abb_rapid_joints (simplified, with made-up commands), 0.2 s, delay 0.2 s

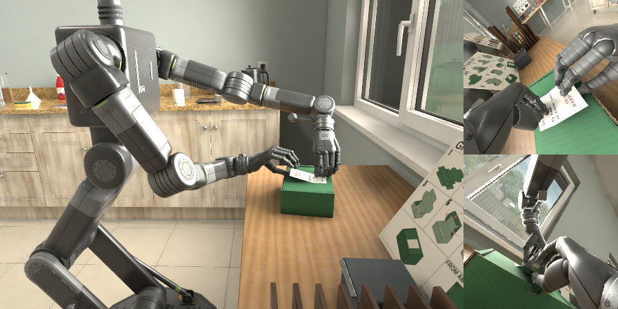R joints 29 -5 -76 65 -76 -85 103, 503 63 868, 88 -20 -44, 43 -10 90, 21, tips 16 27 124, 21 63 125, 4 63 125, -12 63 121, -28 64 110. L joints 69 5 -66 23 103 -74 -89, 585 52 850, 0 -6 -100, 9 99 -6, 0, tips 14 -51 119, 23 -45 124, 3 -48 123, -12 -50 122, -28 -53 109. Torso joints 338. Base. Camera 374 -920 1216, -6 95 -29, 100 6 -3
T_ROB_R: MoveAbsJ [29.0,-5.2,-76.3,65.5,-75.6,-84.6,102.7], v10, fine, tool0;
T_ROB_R: g_MoveTo 20.6;
T_ROB_R: Set_thumb [15.6,27.0,124.1];
T_ROB_R: Set_index [20.8,62.5,125.5];
T_ROB_R: Set_middle [4.3,62.7,125.4];
T_ROB_R: Set_ring [-12.0,62.5,121.4];
T_ROB_R: Set_little [-28.0,63.7,109.5];
T_ROB_L: MoveAbsJ [69.5,4.6,-65.8,22.8,102.7,-74.2,-89.1], v10, fine, tool0;
T_ROB_L: g_MoveTo 0.0;
T_ROB_L: Set_thumb [14.0,-51.0,118.5];
T_ROB_L: Set_index [23.2,-44.9,123.6];
T_ROB_L: Set_middle [2.8,-48.1,123.2];
T_ROB_L: Set_ring [-12.2,-50.4,121.6];
T_ROB_L: Set_little [-27.5,-52.7,109.5];
Set_torso [338.4];
Set_base [0.0,0.0,0.0];

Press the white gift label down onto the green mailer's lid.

T_ROB_R: MoveAbsJ [30.2,-4.7,-79.6,66.7,-73.1,-87.3,102.4], v80, fine, tool0;
T_ROB_R: g_MoveTo 19.6;
T_ROB_R: Set_thumb [14.6,28.4,123.8];
T_ROB_R: Set_index [20.8,62.6,125.0];
T_ROB_R: Set_middle [4.3,62.5,125.4];
T_ROB_R: Set_ring [-12.0,63.2,121.5];
T_ROB_R: Set_little [-27.9,65.4,109.5];
T_ROB_L: MoveAbsJ [69.1,4.2,-65.8,21.6,102.6,-74.1,-89.9], v30, fine, tool0;
T_ROB_L: g_MoveTo 0.1;
T_ROB_L: Set_thumb [11.8,-41.5,120.5];
T_ROB_L: Set_index [24.7,-51.0,126.2];
T_ROB_L: Set_middle [3.0,-51.0,125.9];
T_ROB_L: Set_ring [-12.2,-50.6,121.7];
T_ROB_L: Set_little [-27.6,-53.4,109.5];
Set_base [0.0,0.1,0.0];
